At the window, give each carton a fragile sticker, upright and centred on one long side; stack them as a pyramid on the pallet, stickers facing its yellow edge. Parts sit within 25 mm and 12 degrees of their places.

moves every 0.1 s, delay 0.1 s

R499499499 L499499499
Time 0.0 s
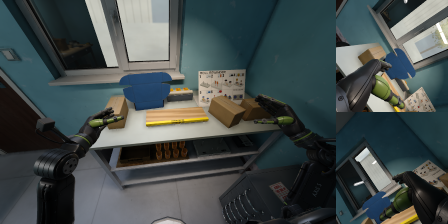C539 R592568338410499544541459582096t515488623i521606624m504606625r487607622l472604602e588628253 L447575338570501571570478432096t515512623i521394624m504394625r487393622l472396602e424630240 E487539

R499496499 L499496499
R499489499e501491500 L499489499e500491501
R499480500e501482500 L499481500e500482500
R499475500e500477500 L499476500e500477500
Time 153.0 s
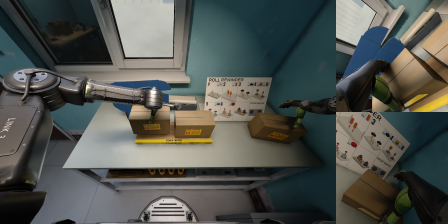C546 R665614352506600504520494598096t515477617i521616618m504618618r488618615l472613596e632570256 L479611356472596505500505400096t515515620i521392623m505398626r488397622l472399604e421543308 E500546

L503505498t499494502i499506502m499505500
L507513497499500499500
L509519497
L508520497
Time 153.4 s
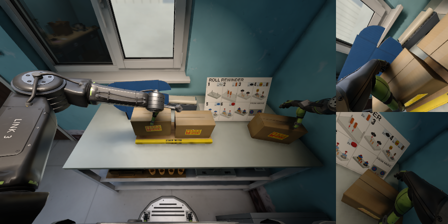C546 R665614352506600504520494598096t515477617i521616618m504618618r488618615l472613596e632570256 L482616355473596504500504400096t515516620i521392623m504398626r488397622l472399604e423545309 E500546

L504516497
L501510498
L499504499
L498504499
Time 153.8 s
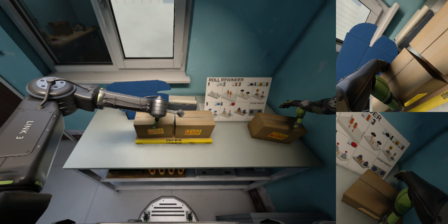C546 R665614352506600505520494598096t515477617i521616618m504618618r488618615l472613596e632570256 L484621355473596505500505400096t515515620i520392623m503398626r487397622l472399604e425549311 E500546

hold
hold
R498502500 L498504499t499497500i501503501m501503500r500501500
R498506500500501500500 Lt501500500i501500500m500499500r500499500
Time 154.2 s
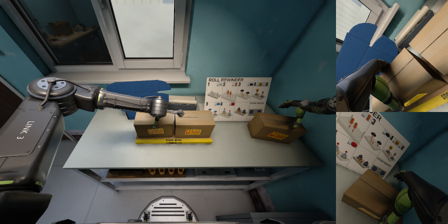C546 R665614353506600505520494598096t515477617i521616618m504618618r488618615l472613596e632570257 L484621356474596505500505400096t515515620i520392623m503398626r487397622l472399604e425549311 E500546

R497513501 Lt500502499i500498499m500498500r500498500l500498499
R497517501500501500500 Lt499504498i500496497m500496499r500496499l500495497
R497518500500501500500 Lt503507496i500493495m500487493r500490495l501493496
R498516499 L498500498t500508496i500493496r500488493l501493495
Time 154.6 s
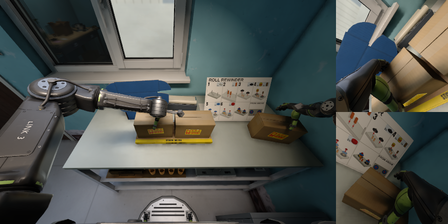C546 R664620353506600504521495598096t515477617i521616618m504618618r488618615l472613596e631572257 L484622355474596504500504400096t514520618i520388620m503394625r487394622l472396602e425550310 E500546

R498514499e498503502 L498492498t503508495i500496498l500493495
R499513498 L498482499t498504497r500495497l499493495
R499510498 L499470499t499498501i501501500e499482498
R498508498 L499464499t501496503m501499500l500498498e499478497
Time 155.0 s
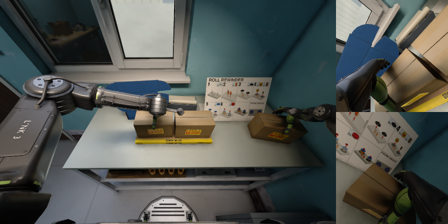C546 R664627353506600504522495598096t515477617i521616618m504618618r488618615l472613596e631574257 L483618355473596504500504400096t515528614i520383617m503383619r487383615l471387596e425548310 E500546

R499504499 L499467499e499482497
R499500499 L499477499t500498501e500489498
L500488499e500494499
L499496499l499497497
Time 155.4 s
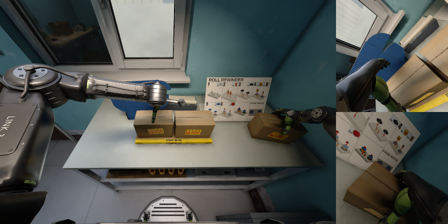C546 R664629353506600504521495598096t515477617i521616618m504618618r488618615l472613596e630575257 L483606355473596504500504400096t516524617i521384617m504382619r487383615l472389597e423540309 E500546

hold
L499499499
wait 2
L498499499
R499497498 L497499499
hold
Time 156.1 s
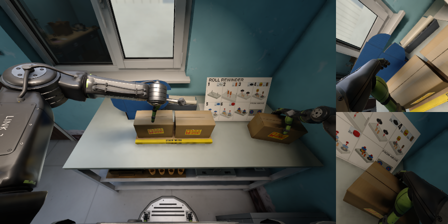C546 R664629353506600504521495598096t515477617i521616618m504618618r488618615l472613596e630575257 L483606355473596504500504400096t515523617i521384617m504382619r487383615l472388597e423540308 E500546

hold
hold
Rt500505503i500494504m500495504r500495503l500489508
hold
Ri500493504m500494503r500495503
